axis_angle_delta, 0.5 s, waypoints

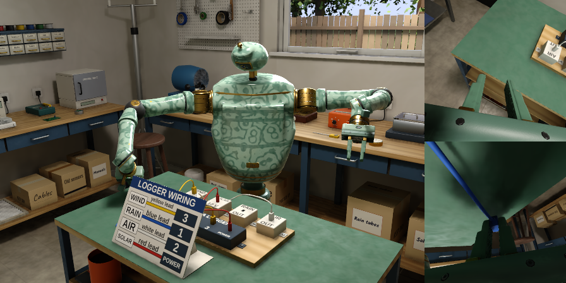R 342 -508 908, -64 -7 -77, 11 -99 0, 12. L 520 364 1106, 67 -19 -71, -27 -96 1, 32. Base. Camera 1916 21 1603, -95 -11 -30, -11 99 -3

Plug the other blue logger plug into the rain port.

right position: 8.3 14.6 11.3; rotation: -0.46 -0.86 -0.23 30.2; gripper: 0.0
left position: 0.0 0.0 0.0
